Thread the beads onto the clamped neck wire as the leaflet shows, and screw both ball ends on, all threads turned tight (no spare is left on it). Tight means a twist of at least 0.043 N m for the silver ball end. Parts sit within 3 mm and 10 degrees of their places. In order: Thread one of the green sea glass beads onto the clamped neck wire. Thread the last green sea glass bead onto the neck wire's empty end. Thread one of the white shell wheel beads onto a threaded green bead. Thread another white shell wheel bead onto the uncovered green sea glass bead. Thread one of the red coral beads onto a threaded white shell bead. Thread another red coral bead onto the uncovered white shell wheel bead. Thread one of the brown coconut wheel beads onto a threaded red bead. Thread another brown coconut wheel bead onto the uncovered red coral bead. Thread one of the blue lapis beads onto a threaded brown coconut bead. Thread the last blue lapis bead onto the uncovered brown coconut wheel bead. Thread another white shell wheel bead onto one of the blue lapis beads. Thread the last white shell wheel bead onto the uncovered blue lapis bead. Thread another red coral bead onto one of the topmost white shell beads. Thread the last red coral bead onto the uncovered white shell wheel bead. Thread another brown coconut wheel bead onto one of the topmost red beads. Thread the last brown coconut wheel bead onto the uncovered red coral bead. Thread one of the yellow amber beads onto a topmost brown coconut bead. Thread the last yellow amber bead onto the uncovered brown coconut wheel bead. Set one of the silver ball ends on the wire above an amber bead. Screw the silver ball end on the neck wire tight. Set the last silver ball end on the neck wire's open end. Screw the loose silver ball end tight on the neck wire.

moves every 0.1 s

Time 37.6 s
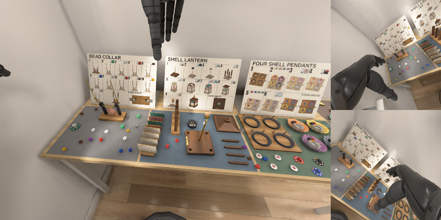C544 R495520322500600500494500600096t515488623i521606624m504606625r487607622l472604602e571496284 L413529294500600500506500400096t515512623i521394624m504394625r487393622l472396602e373515212 E497536

R501499500 L501499500
R501497499 L501496499
R501491498e499497502 L501491498e502490495
R502483497501500500500e498492503 L502483498e503479491
R502476497e498486502 L502476498501500500500e504472490
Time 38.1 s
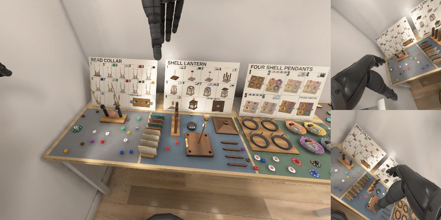C543 R495519323500600500494500600096t515488623i521606624m504606625r487607622l472604602e571497286 L413529295500600501506501400096t515512623i521394624m504394625r487393622l472396602e374514212 E497536

R502473498e496483500 L502473498e505469492
R501474499e496481499 L501473499e504470493
R500476500e497481498 L501475500e503471494
R501477501e498480498 L501477501e503472495
R501479501e498481498 L501479501e502474496
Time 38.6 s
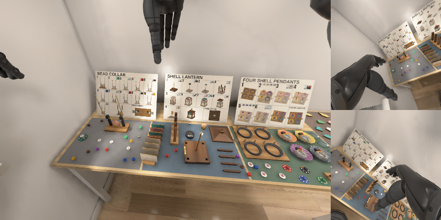C540 R495520330500600501494499600096t515488623i521606624m504606625r487607622l472604602e569502292 L413530302500600501506501400096t515512623i521394624m504394625r487393622l472396602e376513216 E497536

R502478501e499481498 L501478501e502474496
R501480501e499482499 L501479500e502475497
R501479501e498481499 L501478501e502475497
R501479501e498481499 L501478501e502475498
R501480501e499482500 L501480501e501476498
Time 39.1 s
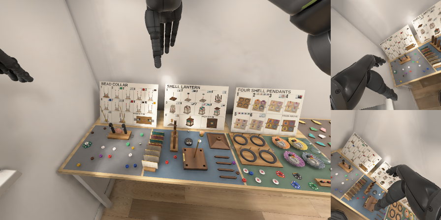C538 R494521334500600501494499600096t515488623i521606624m504606625r487607622l472604602e568505296 L413531306500600501506501400096t515512623i521394624m504394625r487393622l472396602e377512218 E497536

R501480501e499482500 L502480501e501476499
R501481501499500500500e499483501 L502481501e500477499
R502486501e500485502 L501485501e499480499
R502494501e501493503 L501493501e499489500
Le500497501
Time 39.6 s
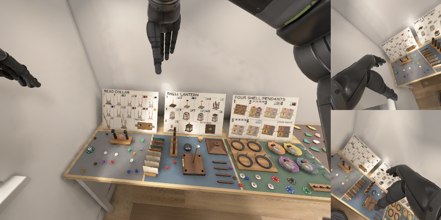C537 R494525337500600500494500600096t515488623i521606624m504606625r487607622l472604602e568507299 L412534309500600501506501400096t515512623i521394624m504394625r487393622l472396602e376511220 E497536

R501500501 L501500500499500500500
hold
hold
hold
B506498496
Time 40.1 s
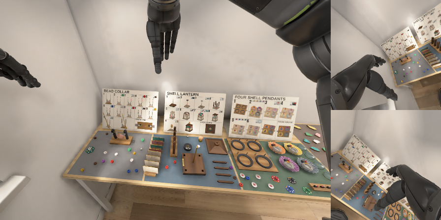C537 R494524337500600500494500600096t515488623i521606624m504606625r487607622l472604602e568507299 L412534309500600500506500400096t515512623i521394624m504394625r487393622l472396602e377511220 E497536

B519493489
B534488480
B545483474
B551480470
B551480470
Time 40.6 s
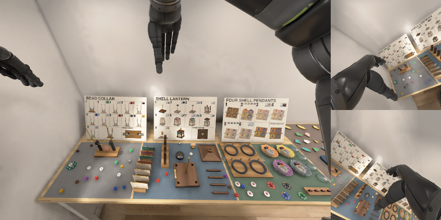C537 R495525338500600499495501600096t515488623i521606624m504606625r487607622l472604602e567507296 L413534310500600500506500400096t515512623i521394624m504394625r487393622l472396602e377509216 E497536

B544483473
B533488480
B517494489
hold
L498498493501500500500
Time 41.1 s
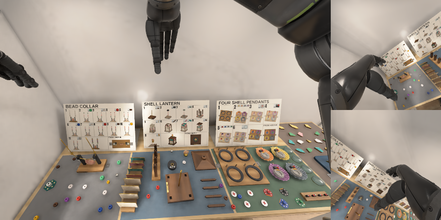C537 R494524336500600500494500600096t515488623i521606624m504606625r487607622l472604602e567506297 L412534307500600500506500400096t515512623i521394624m504394625r487393622l472396602e376511218 E497536

hold
hold
hold
hold
hold
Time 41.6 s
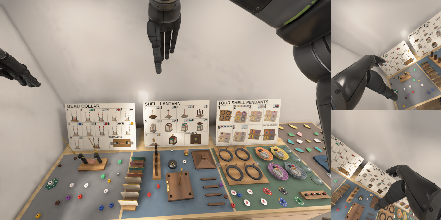C537 R494524337500600500494500600096t515488623i521606624m504606625r487607622l472604602e568507298 L413534309500600500506500400096t515512623i521394624m504394625r487393622l472396602e377510219 E497536

hold
hold
hold
hold
L501499501
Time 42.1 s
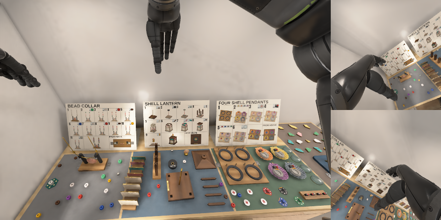C537 R494524337500600500494500600096t515488623i521606624m504606625r487607622l472604602e568507299 L412534309500600501506501400096t515512623i521394624m504394625r487393622l472396602e377511220 E497536

L497499502501499499500
L492500502501498497500
L487500502502498496500
L482501502502498495500
L478503503503497494500
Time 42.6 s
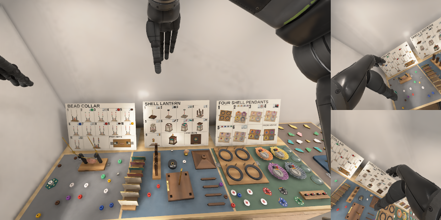C537 R494524337500600500494500600096t515488623i521606624m504606625r487607622l472604602e568507299 L406534310506600504509503400096t515512623i521394624m504394625r487393622l472396602e374516219 E497536

L475506505503496492500
L473509506503496491500
L472512508503496491500
L471516511503496491500
L472522513503497490500
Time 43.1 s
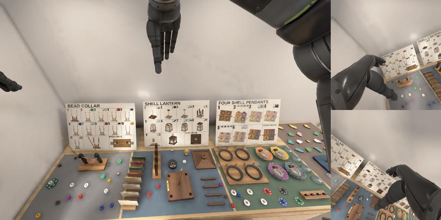C537 R494524337500600500494500600096t515488623i521606624m504606625r487607622l472604602e568507299 L392541314522597510517506402096t515512623i521394624m504394625r487393622l472396602e366534220 E497536

L475527516502498490500
L480531520501499490500
L485535525501500491500e495547523
L493538529501502492500e499550530
L501541534500504494500e504550537
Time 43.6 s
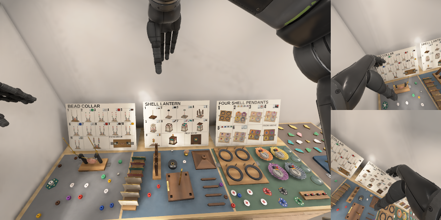C537 R494524337500600500494500600096t515488623i521606624m504606625r487607622l472604602e568506299 L384559326539591512517506402096t515512623i521394624m504394625r487393622l472396602e363559231 E497536

L511540538499506496500e509546543
L521538540499507497500e514541546
L531536543499509499500e519536549
L541532543499510500500e524531551
L550527543499512502500e529525553
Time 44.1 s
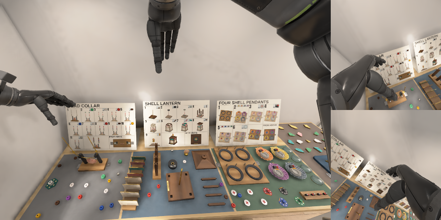C537 R494524337500600500494500600096t515488623i521606624m504606625r487607622l472604602e568507298 L398578348543590503502502400096t515512623i521394624m504394625r487393622l472396602e371579256 E497536

L557522541499513504500e533518552
L563515539500513506500e536511551
L568510535501514507500e538506549
L569504530502514508500e539501545
L568499525503514509500e540497541
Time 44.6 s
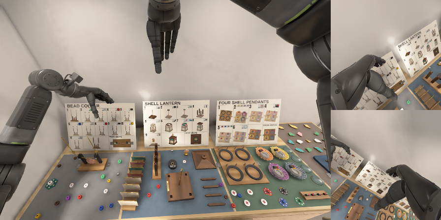C537 R494524337500600500494500600096t515488623i521606624m504606625r487607622l472604602e568507298 L430585366532594494477501403096t515512623i521394624m504394625r487393622l472396602e389584282 E497536

L567495520504513510500e541493538
L564493515504512511500e540490533
L560491512504511511500e539488529
L555489508504511510500
L549490505504510509500
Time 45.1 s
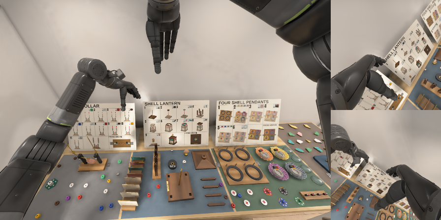C537 R494524337500600500494500600096t515488623i521606624m504606625r487607622l472604602e567506298 L459581374513599494457500410096t515512623i521394624m504394625r487393622l472396602e409579298 E497536

L542489503504508509500
L535491501504506508500
L529492500504505506500
L521494499503504504500
L513495499502503503500
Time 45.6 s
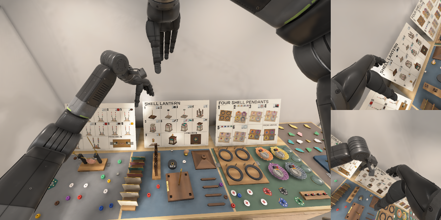C537 R494524337500600500494500600096t515488623i521606624m504606625r487607622l472604602e567506298 L474578375501600499448500415096t515512623i521394624m504394625r487393622l472396602e420573304 E497536

L506497499
hold
hold
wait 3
L500498498
L500497498
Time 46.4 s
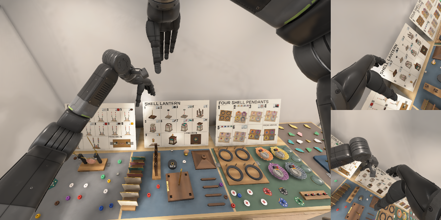C537 R494524337500600500494500600096t515488623i521606624m504606625r487607622l472604602e567506298 L475578375500600500447500415096t515512623i521394624m504394625r487393622l472396602e421573305 E497536

hold
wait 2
Lm500501500
Li498500500m500515500r500508501l500501501
Li496500500m500547485r500538496l502520507
Li495500500m501555465r502563471l505552499
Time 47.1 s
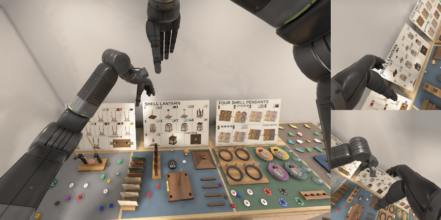C537 R494524337500600500494500600096t515488623i521606624m504606625r487607622l472604602e567506298 L475577375500600500447500415086t515512623i518395624m504426619r487417621l473407607e421572305 E497536

Lm502543453r502555450l507563471
Li498500500m502519463r502528451l505543452
Lr501506472
Ll501500484
Lr500499497l501500498
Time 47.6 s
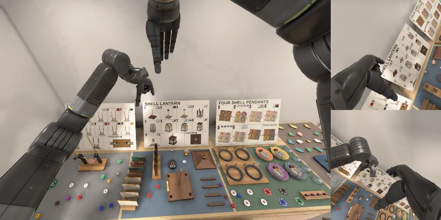C537 R494524337500600500494500600096t515488623i521606624m504606625r487607622l472604602e567506298 L475577375500600500447500415071t515512623i516395624m506457575r490460568l479462563e421572305 E497536

L500501497t500495501i499505501r500499498l500500497
L497504495t500489501i499511501
L492510492t500488501i500511501l500499497
L487517488501500501500t500489499i500512496
L483524484t500490494i500513488
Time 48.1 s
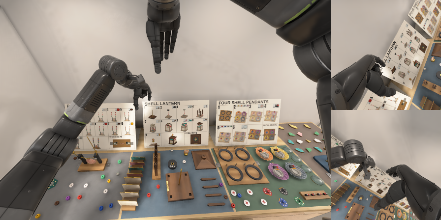C537 R494524337500600500494500600096t515488623i521606624m504606625r487607622l472604602e567506298 L471583371499600501447500415049t515498624i515411623m506457575r490459566l478461559e417577302 E497536

L479530480501500502500t500488487i501514483
L477534477501501502500t500488484i501511487
L476536475501501502500t501490487i502510493
L476536475501501502500t501489493i501510498
L476535475501502502500t501490498i501505500
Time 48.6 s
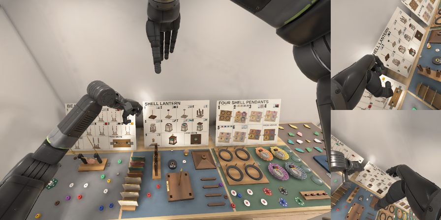C537 R494524337500600500494500600096t515488623i521606624m504606625r487607622l472604602e567506298 L459601360496600503446500416022t516480607i517430608m506457575r490459566l479461559e403590290 E497536

L477535475501502503500t500496499i500504500
L477535475502502503500t500499500
L477535474502502503500
L477535473502502504500t500498500
L477534474502503504500t500499500i500502500
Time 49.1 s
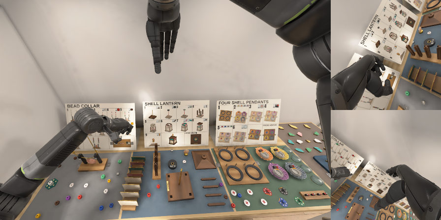C537 R494524337500600500494500600096t515488623i521606624m504606625r487607622l472604602e567507298 L446620347490599507443500418017t517476606i517432608m506457575r490459566l479461559e390599272 E497536

L476535474502503503500t501496499i501505498m500500498r500500498l500500498
L476534474502503503500t500499500i500501500m500500499r500501500l501500500
L476534474502502503500i500498500m500499500
L475534475502502503500m500500501r500500501l500500501
L475534476502502503500
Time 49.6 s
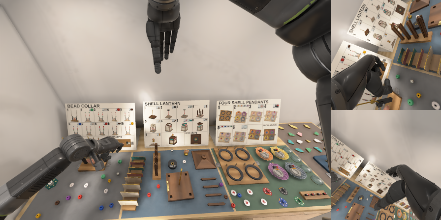C537 R494524337500600500494500600096t515488623i521606624m504606625r487607622l472604602e567507298 L433638335485598511439500421015t517475606i517432607m506456574r490460566l479461559e379600252 E497536

L475534476502502503500
L475534477502502502500
L476531479502501502500
L478529482501501502500
L482525485
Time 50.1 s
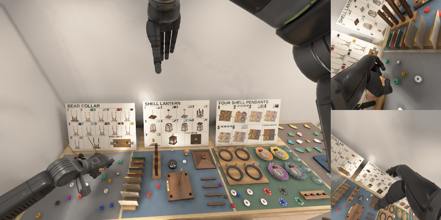C537 R494524337500600500494500600096t515488623i521606624m504606625r487607622l472604602e568507299 L421655324482597515437500423015t517475606i517432607m506457574r490460566l478461559e372594236 E497536

L486519489
L490514492501500501500
L495510496
L497507500
L499506502
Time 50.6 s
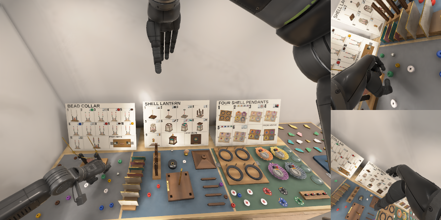C537 R494524337500600500494500600096t515488623i521606624m504606625r487607622l472604602e568507298 L416662322481597515437500423015t517475606i517432607m506457574r490460566l478461559e371593233 E497536

L500503503
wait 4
L501499500
hold
hold
L501499500
hold
hold
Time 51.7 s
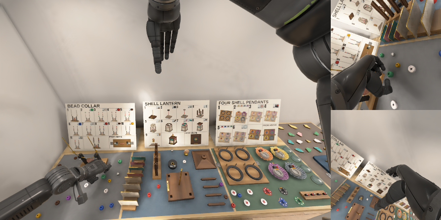C537 R494524337500600500494500600096t515488623i521606624m504606625r487607622l472604602e568507298 L416662323481597515437500423015t517475606i517432607m506457574r490460566l478461559e371594233 E497536

L503504502
L505509503
L504511503
L502510502
L501509500
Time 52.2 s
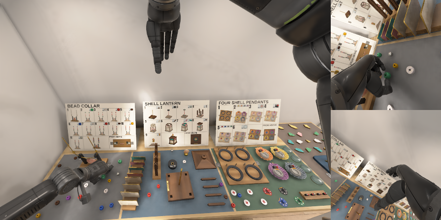C537 R494524337500600500494500600096t515488623i521606624m504606625r487607622l472604602e568507298 L417667324481597515437500423015t517475606i517432607m506457574r490460566l478461559e373597234 E497536

L501507499
L501506499
L501504500
L501503500
hold
Lt501499500
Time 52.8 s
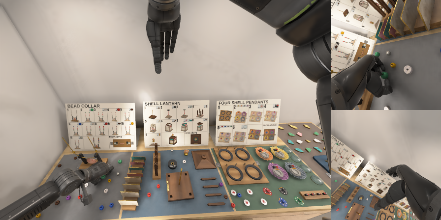C537 R494524337500600500494500600096t515488623i521606624m504606625r487607622l472604602e568507299 L417670324482597516437501423015t517474606i517432607m506457574r490460566l478461559e374599234 E497536

Li500500501
Li500500502
Li499500502
Li499499502
L499500499
L499499500
L499500500
L499501500
hold
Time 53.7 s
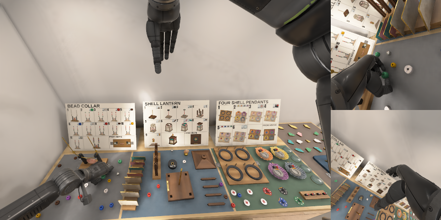C537 R494524337500600500494500600096t515488623i521606624m504606625r487607622l472604602e567507299 L417669324482597516437501423014t518474606i517432608m506457574r490460566l478461559e374599234 E497536

hold
L500501500t500495500i500505500
hold
Li501505500
Li501505500
Lt500499500
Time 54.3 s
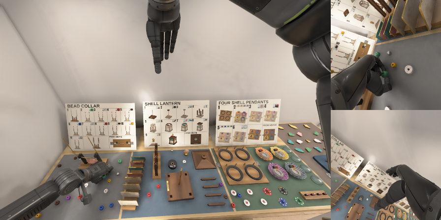C537 R494524337500600500494500600096t515488623i521606624m504606625r487607622l472604602e567507298 L417669324482597516437501423007t518469606i518437607m506457574r490460566l478461559e374599234 E497536

Lt500502500i500501500
Lt500500499i500502499m500500498r500500498l501500499
Lt500498498m500500497r500500497l501500497
L500498499t500496498i500503499m500500497
L500494499m500500497r500500497
L504489499500499500500i501504500m500500497r500500497l501500498
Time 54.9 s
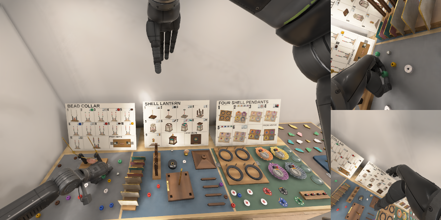C537 R494524337500600500494500600096t515488623i521606624m504606625r487607622l472604602e568507298 L417669324481597515437500423006t517469605i518438607m506457571r490460563l479461557e374598234 E497536

L512485498500496500500t500499500i500503499m500500497l500500498
L521481496500491500500i500503499m500500497r500499498l500499498
L528477495500487500500
L530474495500483501500m500499500
L529472495500481501500
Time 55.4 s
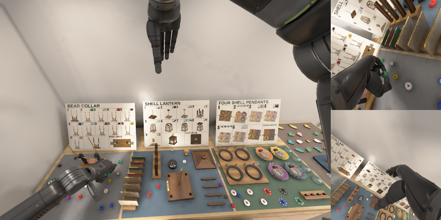C537 R494524337500600500494500600096t515488623i521606624m504606625r487607622l472604602e568507298 L427659322479597512451500413006t518468606i518438608m506457567r490459560l479460554e378605234 E497536

L526471494500480500500
L521471494500480500500
L517471494500480500500
L513471494499480501500i501504498m500500499r500499499
L507470494499480501500t501498499m500500498l500500499
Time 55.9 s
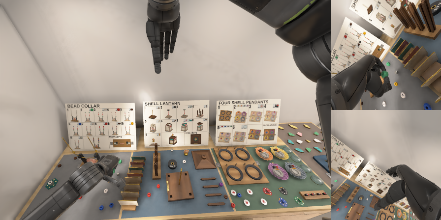C537 R494524337500600500494500600096t515488623i521606624m504606625r487607622l472604602e567507298 L437645319477597504485501401006t518468606i518438608m506456568r490459560l479460554e390617239 E497536

L501468494499480501500r500499498
L492465495499481501500t500498499m500500498l500499498
L481461496499484500500r500499498
L469460499500488500500
L460461502
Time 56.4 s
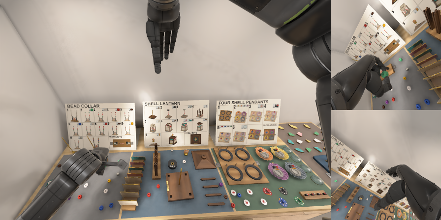C537 R494524337500600500494500600096t515488623i521606624m504606625r487607622l472604602e567507298 L430627317477597497515500401006t518468606i518438607m506456565r490458558l478459552e394618248 E497536

L455465506499500501500t500499500i500503499
L452468510500506501500t499500500m500500501r500501501l501501501
L452472514500511501500m500500502r500501502l501501502
L451475518500515500500
L453477521500517500500t500499499e480478489
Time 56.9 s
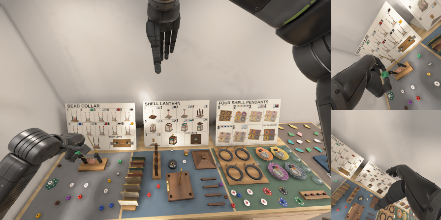C537 R494524337500600500494500600096t515488623i521606624m504606625r487607622l472604602e567507298 L405611323476597499503500400007t517469607i518438608m506456567r490458559l479460554e380605244 E497536

L458481523501519500500t501498499
L463484524501519500500t501497499i501504498
L468486524501518500500i501505498m500500499r500500499l500499499
L475490521501515501500m500500498
L482493517501512501500r499499498
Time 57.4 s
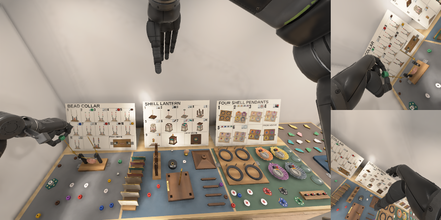C537 R494524337500600500494500600096t515488623i521606624m504606625r487607622l472604602e568507298 L387604335477597507472500404007t518469607i518439607m506456566r490458559l479459553e375597245 E497536

L488496513500509500500t500496498l500500499
L493497508500506500500
L497498504
Lt499498500i500503499
Lt499499500m500500501r500501501l501500501
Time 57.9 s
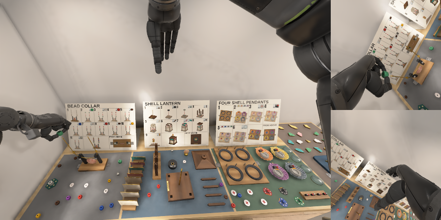C537 R494524337500600500494500600096t515488623i521606624m504606625r487607622l472604602e568507298 L383603339478597509463500407006t518469606i518439608m506456565r490458558l478459552e375595248 E497536

Lm500500502r500501502
Lt500498499l501501502
Lm500500502
hold
hold
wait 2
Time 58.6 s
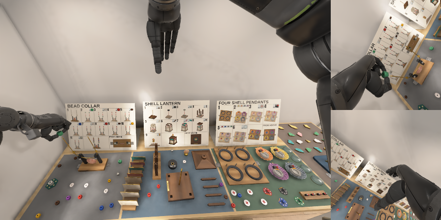C537 R494524337500600500494500600096t515488623i521606624m504606625r487607622l472604602e568507298 L383603339478597509463500407007t518469607i518439608m506456568r490459560l479460554e375595248 E497536

L500504499
L500508499
L500508499
L501505499
L501506499
